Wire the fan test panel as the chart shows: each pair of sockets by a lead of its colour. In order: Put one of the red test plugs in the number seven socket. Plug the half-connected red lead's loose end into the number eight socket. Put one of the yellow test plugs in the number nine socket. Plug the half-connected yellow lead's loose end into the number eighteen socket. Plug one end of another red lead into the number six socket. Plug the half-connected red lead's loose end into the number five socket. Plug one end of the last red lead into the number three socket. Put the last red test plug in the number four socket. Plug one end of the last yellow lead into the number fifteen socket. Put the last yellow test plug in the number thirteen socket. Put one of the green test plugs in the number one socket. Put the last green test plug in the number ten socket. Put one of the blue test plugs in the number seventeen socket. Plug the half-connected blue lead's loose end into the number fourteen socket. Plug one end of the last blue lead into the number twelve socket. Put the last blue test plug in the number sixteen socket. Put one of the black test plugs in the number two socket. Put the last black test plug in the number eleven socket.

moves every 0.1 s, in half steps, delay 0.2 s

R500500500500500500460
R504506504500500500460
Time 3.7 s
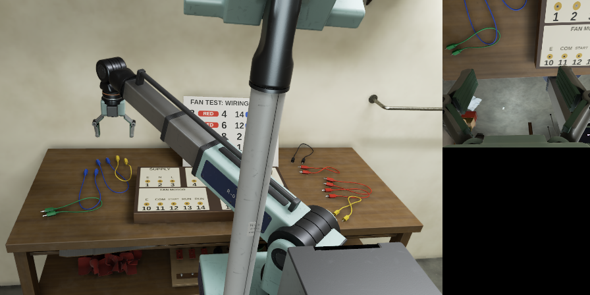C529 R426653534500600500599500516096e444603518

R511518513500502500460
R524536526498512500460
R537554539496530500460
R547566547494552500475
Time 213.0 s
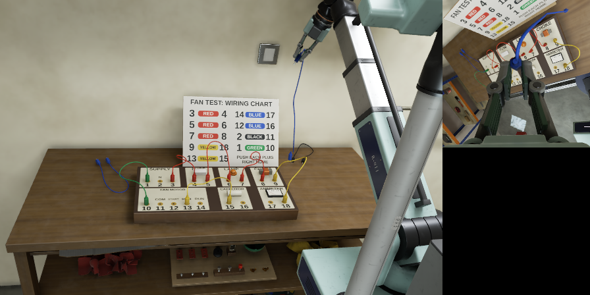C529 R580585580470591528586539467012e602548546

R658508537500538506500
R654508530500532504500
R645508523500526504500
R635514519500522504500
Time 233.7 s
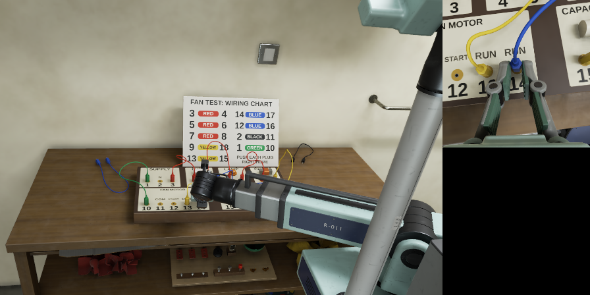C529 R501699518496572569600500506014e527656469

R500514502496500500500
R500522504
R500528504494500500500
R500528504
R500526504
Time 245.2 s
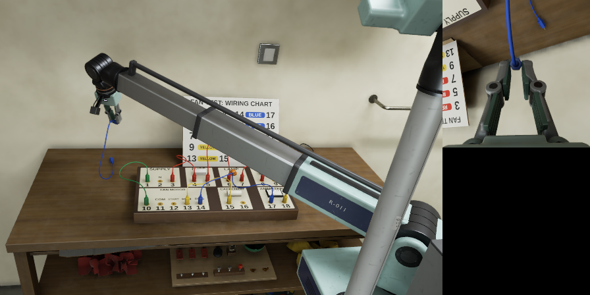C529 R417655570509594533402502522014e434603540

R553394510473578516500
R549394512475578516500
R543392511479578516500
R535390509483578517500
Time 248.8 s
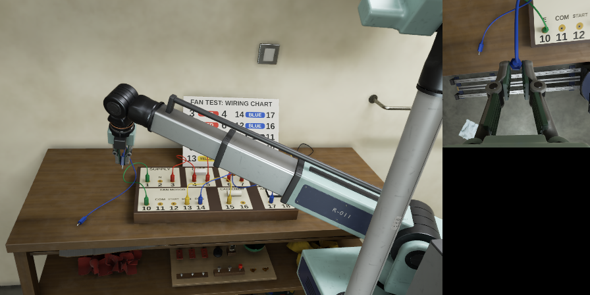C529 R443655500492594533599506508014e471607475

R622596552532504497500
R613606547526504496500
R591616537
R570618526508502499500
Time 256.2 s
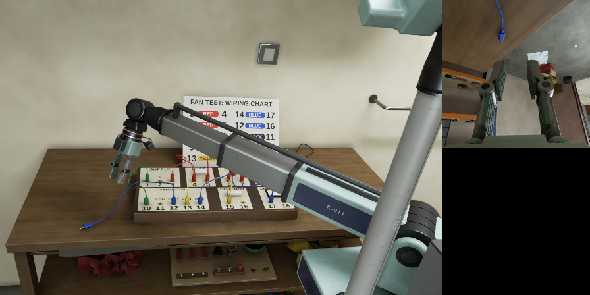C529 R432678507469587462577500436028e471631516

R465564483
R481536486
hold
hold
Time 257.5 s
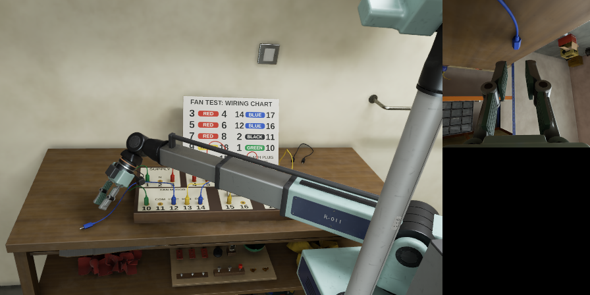C529 R420701502450573454568500427023e470656517

R468558469487508517500
R472544474
R479530482
R489518489
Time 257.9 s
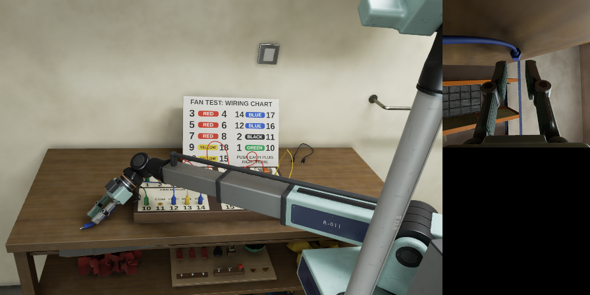C529 R415711497438560449563500423023e473672515

R494508496500500500477
R498502498
hold
hold
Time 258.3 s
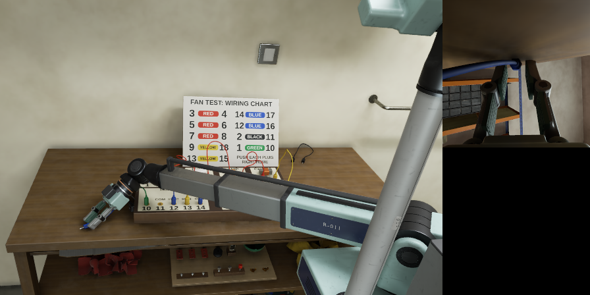C529 R413714496437559449563500422023e471676513

hold
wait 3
R504486502
R512470505
R523438508500498500500
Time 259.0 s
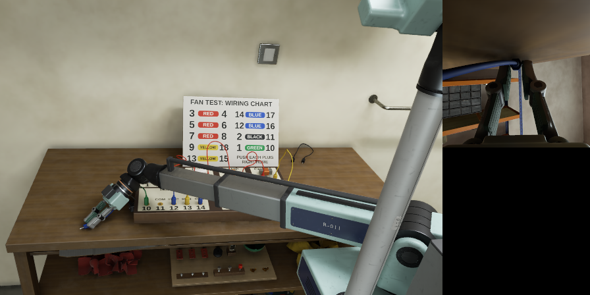C529 R413714496437559449563500422014e471676513

R537412513502498498500
R549388516505496492500
R559374519509494489500
R567372519513490483500
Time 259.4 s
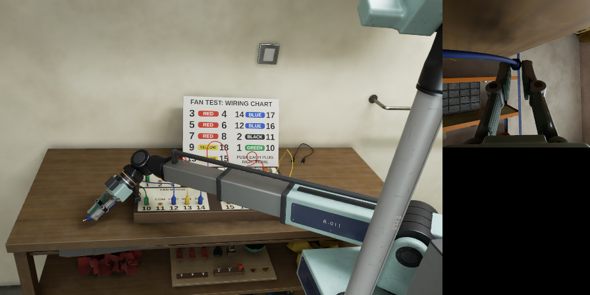C529 R417704497438560449564500423014e473669514

R573374520518488479500
R581380518524486474500
R587386519528484470500
R597398520533482468500
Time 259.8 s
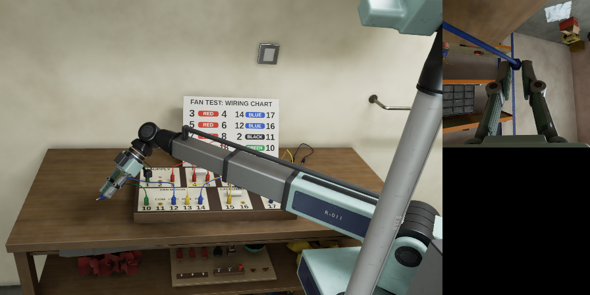C529 R428683500447569451568500426014e479647515

R605410520535480467500
R617428521537480467500
R625444522539480467500
R630462524539480467500
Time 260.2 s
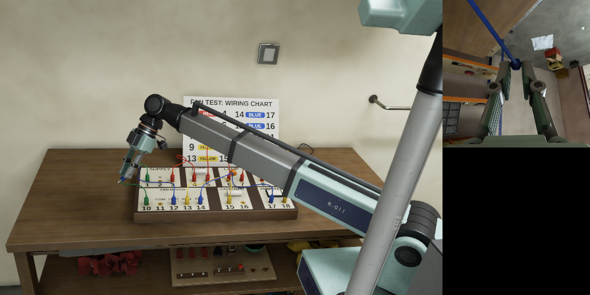C529 R444666503465585461575501434014e485624513

R634476525541478467500
R636488525541478469500
R638494525542478471500
R640498525544480473500
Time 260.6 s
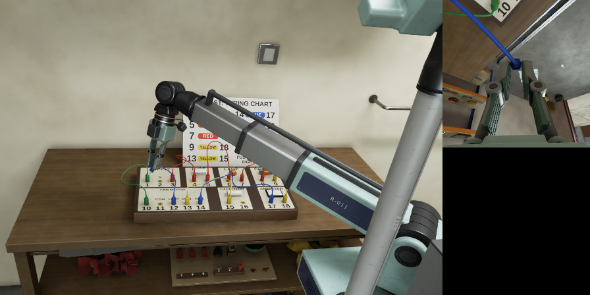C529 R463660507482595476581500441014e494611508

R640500525544480473500
R640500525546480476500
R641502523546478476500
R641502523546478478500
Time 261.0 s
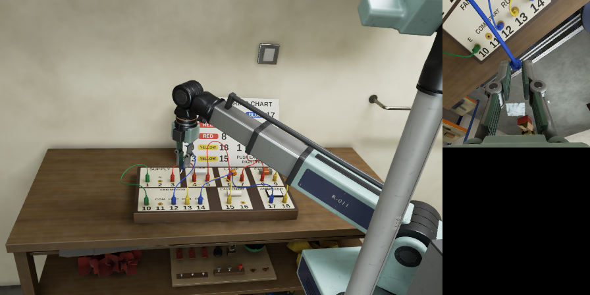C529 R488659511500600502588501453014e507608499

R641504523546478478500
R640506525546480482500
R638514525543482483500
R632532524541482485500
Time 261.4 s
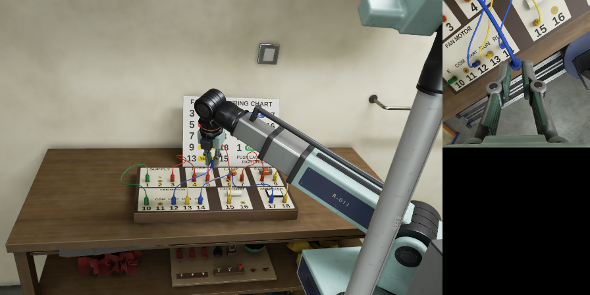C529 R511659515510596528593500463014e524611489

R621558524535484487500
R590592523529488490500
R558618523523492494500
R530630522514494495500
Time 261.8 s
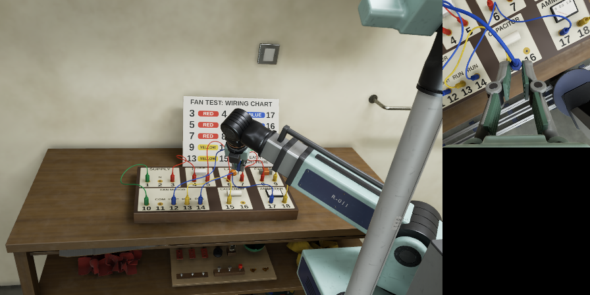C529 R532665520514586549596500473014e543620480

R516626521508496499500
R509600517
R505570512
R502538506500500500500
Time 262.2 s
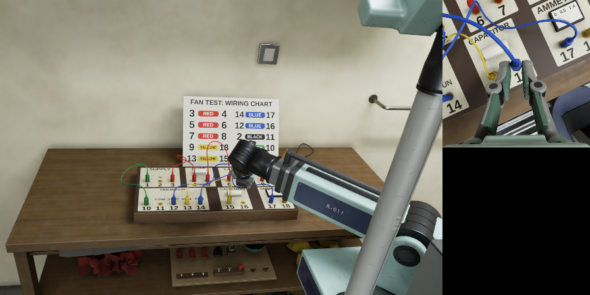C529 R538686523514581557597500476014e551639477

R500518502
R500506500
hold
hold
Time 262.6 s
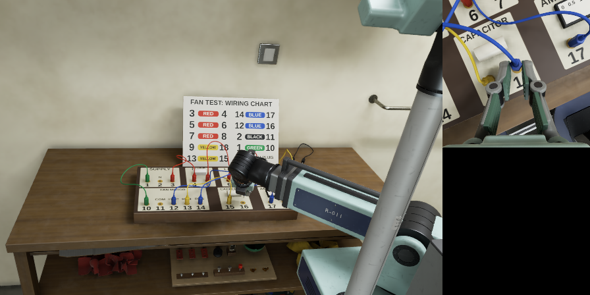C529 R539693524514581557597500476014e551646478

R500508498
R500516496
R500522496
R500524498
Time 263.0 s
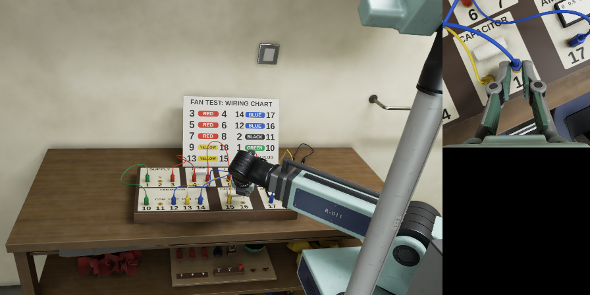C529 R539693524514581557597500476014e551647478

R500522500
R500520500
R500514500
R500512500
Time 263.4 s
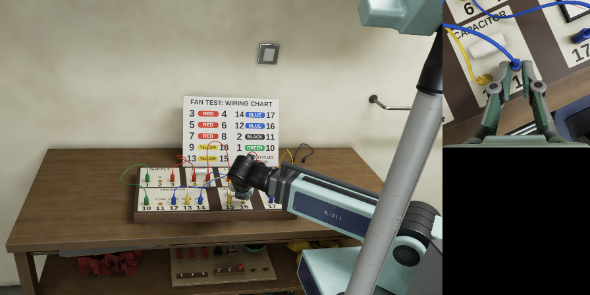C529 R539697524514581557597500476014e551650478

hold
hold
hold
R500512502496500502500
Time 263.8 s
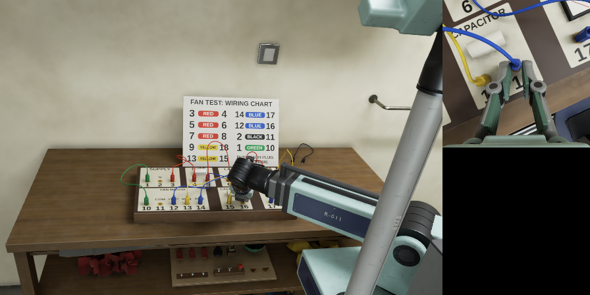C529 R539699524514581558597500476014e551651478

R500522502
R500528504494500502500
R500528502
R500526504
hold
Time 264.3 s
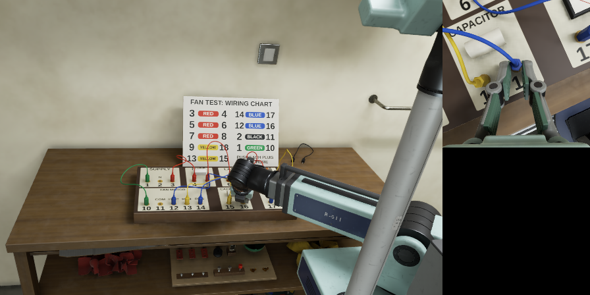C529 R539700524514581557597500476014e552652478

hold
hold
R500512502
R500506502
R500502502498500500500
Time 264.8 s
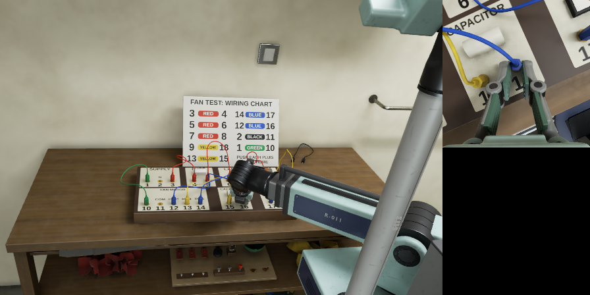C529 R539701524514581557597500476014e551653479

R500498500
hold
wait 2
R500498500500500500514
hold
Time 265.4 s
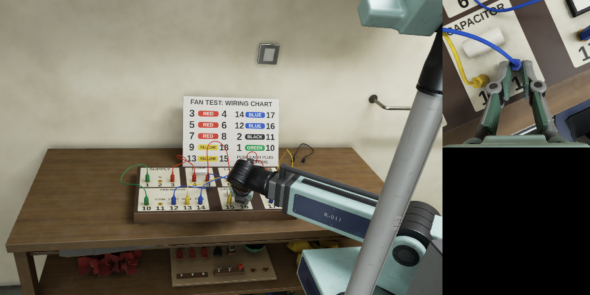C529 R539701524514582556597500476014e552653479

hold
hold
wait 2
R497488492
R495472482
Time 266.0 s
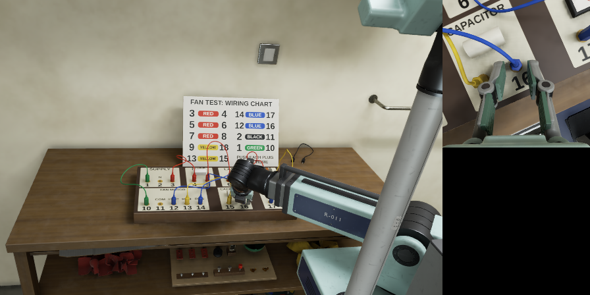C529 R539701524514582556597500476028e552653479

R489442461500502500500
R484416445500504500500
R477388436498508500500
R475372440494514502500
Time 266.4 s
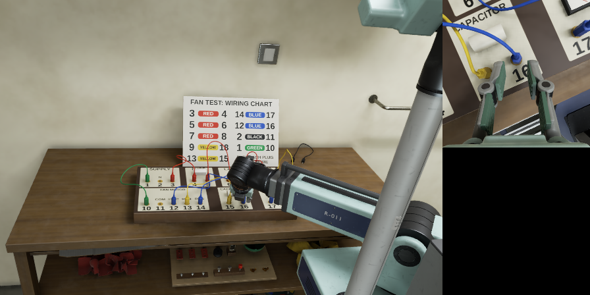C529 R538695521514582556597500476028e551649477

R484366471490518503500
R501372512486518505500
R525396564481516507500
R548426606479514508500
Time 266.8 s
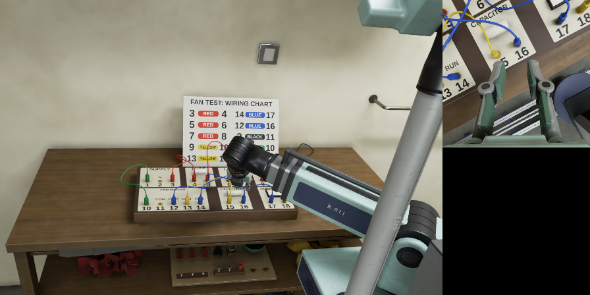C529 R534678512516583553595500470028e547633471

R564452629475508508500
R575466638475504510500
R581476637475498510500
R588480635475494510500
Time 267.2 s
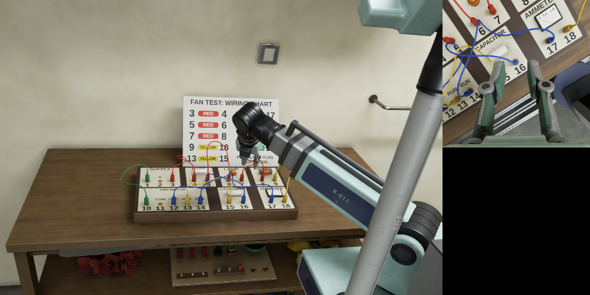C529 R542663528516590540593500462028e550619488

R592486636477490508500
R594492634479488506500
R594498634481490507500
R592506632481492507500
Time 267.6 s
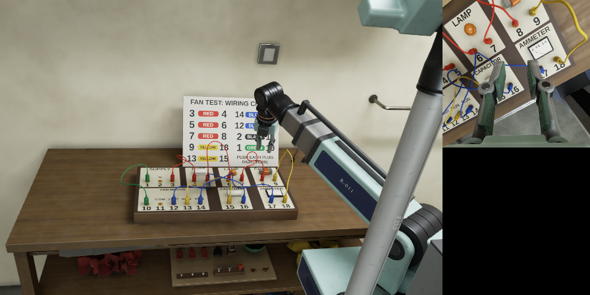C529 R556660551510596526594500465028e563612513

R590512633481496507500
R588520633479498506500
R586526635477500506500
R582534635475502506500
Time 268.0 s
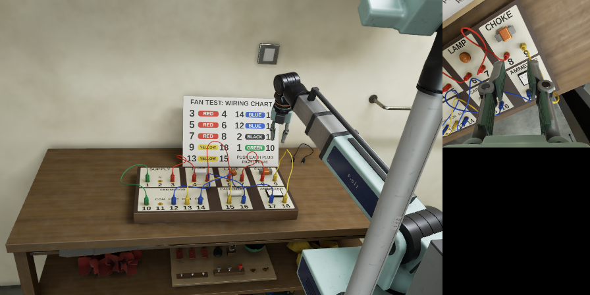C529 R571661573505599516595500470028e576611539

R577542637475504508500
R574546636473504510500
R570554634471502510500
R568556634471500510500
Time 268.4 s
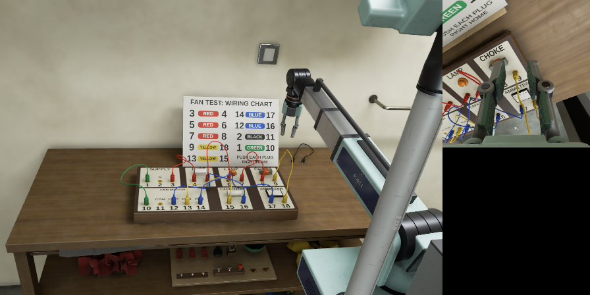C529 R584666595500600502595500468028e589614567

R568562632473500508500
R566566630477498508500
R561574617481496507500
R551580596486496505500
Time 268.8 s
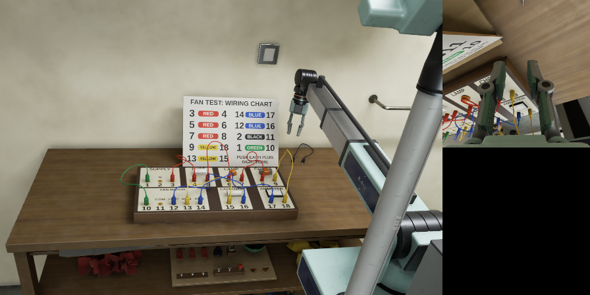C529 R594674614496599487595500468028e601621597

R533572561
R518558529
R506536506
hold
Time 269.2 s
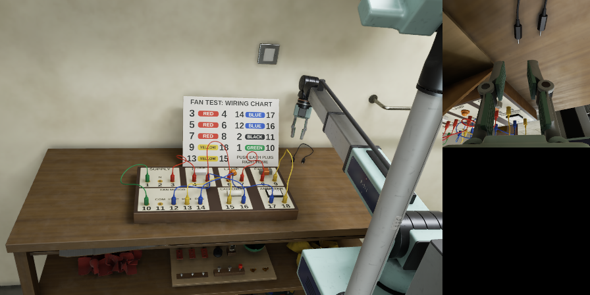C529 R603687631492597477595500470028e610633619

hold
hold
hold
R498506498500500500496
R498516496
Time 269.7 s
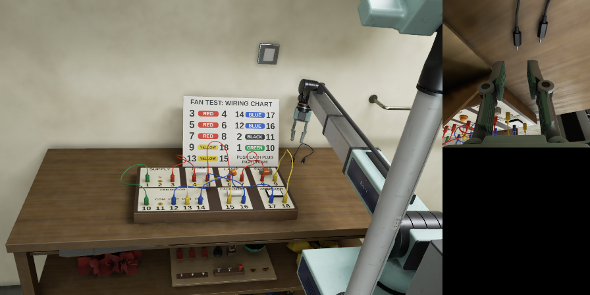C529 R603691632493597477595500470028e610637620

R497536492
R497554488
R495572484
R495582482
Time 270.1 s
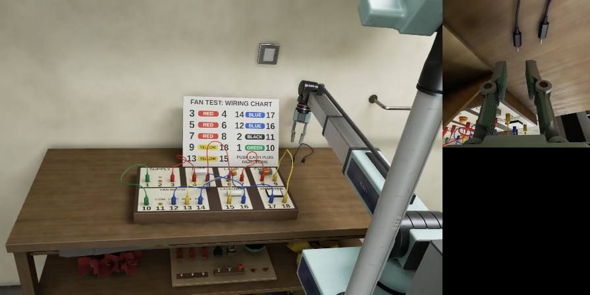C529 R603693631493597477595500470024e610639620

R495584484500498500500
R495578484
R497558488
R497540492
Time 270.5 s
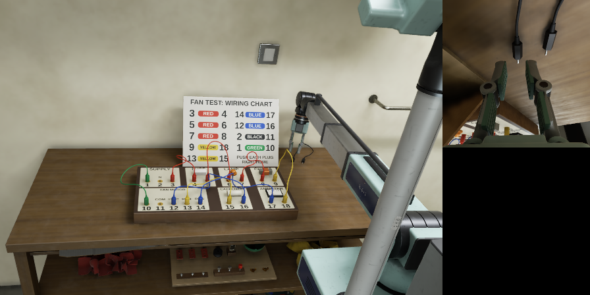C529 R602704629493597477595500470024e609650617

R498520496
hold
R500504500
hold
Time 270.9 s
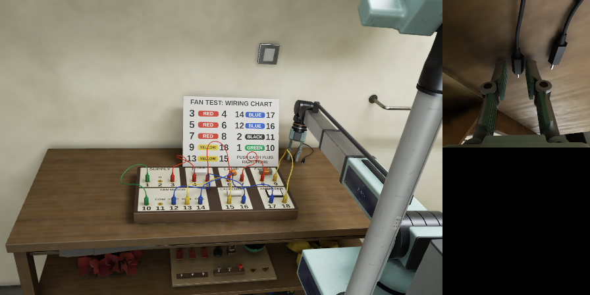C529 R602714627493597477596500471024e609657615

hold
R500500500500500500476
hold
hold
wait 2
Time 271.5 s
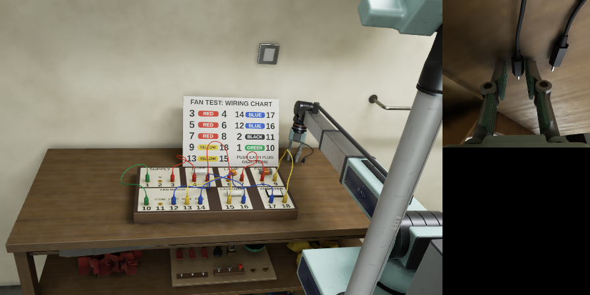C529 R602714627493597477596500471024e609657615

hold
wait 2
R500490502
R498480502500504500500
R494472506500522500500
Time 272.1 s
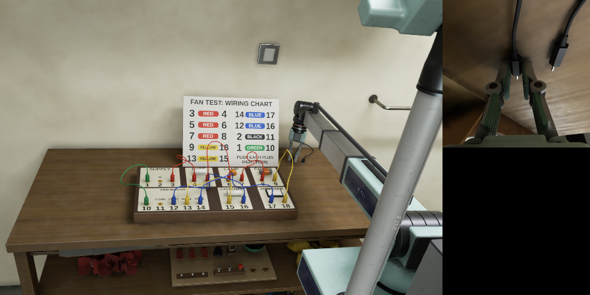C529 R602714627493597477596500471014e609657615

R489472507500542500500
R489478509500566500500
R489486509500580500500
R489494507500590500500
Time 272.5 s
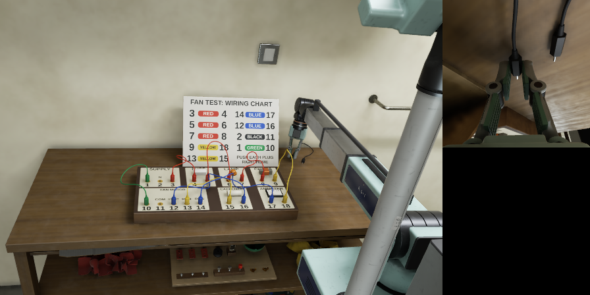C529 R601710628490597478591500458014e609654616

R489498507500592502500
R489502507500594502500
R489504507500594502500
R489512507500588500500
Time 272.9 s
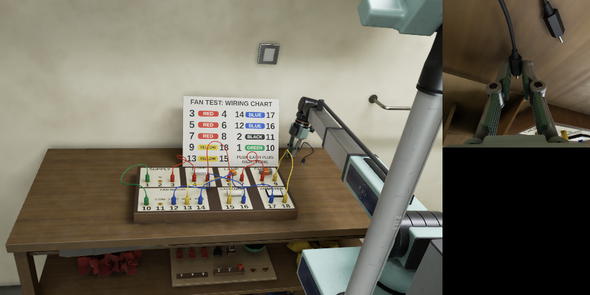C529 R599709629481597486559500420014e612653613

R489516507500578500500
R489522507500554500500
R491524507500530500513
R494522506
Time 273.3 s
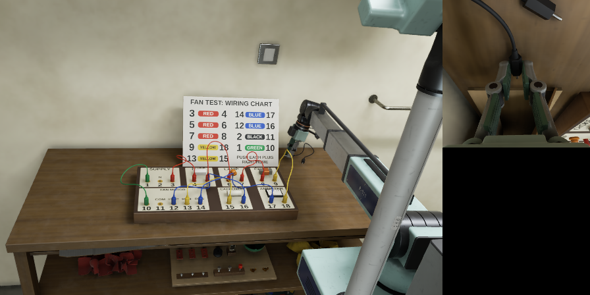C529 R597711630476597495520500402014e613654608

hold
hold
hold
hold
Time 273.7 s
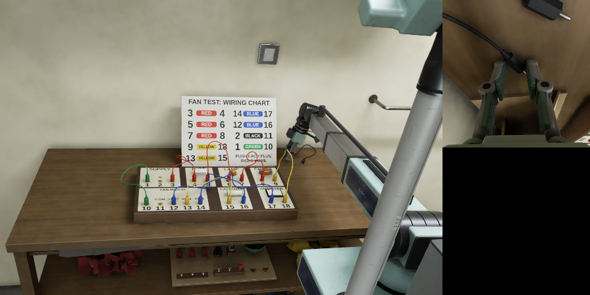C529 R596714631475597499507500400027e613657607

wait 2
R508488501500500500500
R516474501500500506500
R528458502498500526500
R540450501496500548500
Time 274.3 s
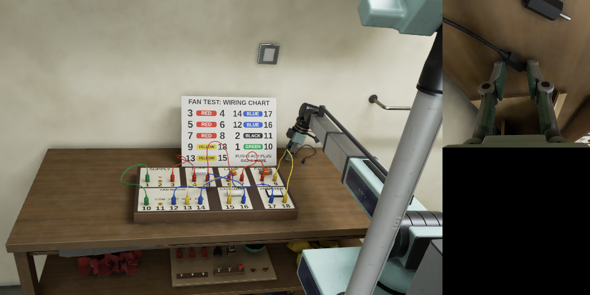C529 R596714631475597499507500400027e613657607

R552452504495500568500
R562456505494498580500
R570466506496500582500
R576476506496500576500
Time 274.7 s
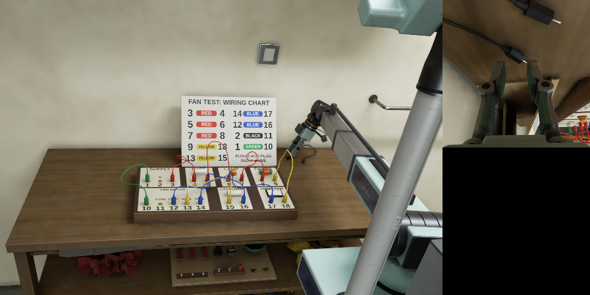C529 R601708631460592497507500400027e628654608

R570484506498500554500
R556486504497500532500
R534492503
R518496501500500504500
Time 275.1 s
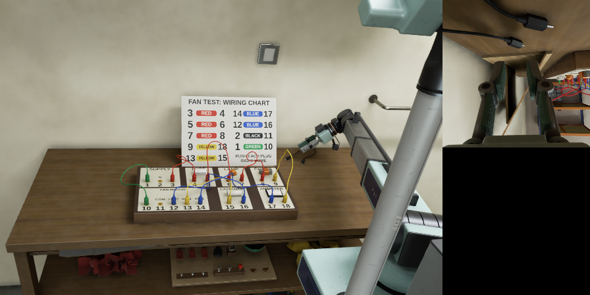C529 R614702632423563495507500400027e654663611

hold
R502500500
hold
hold
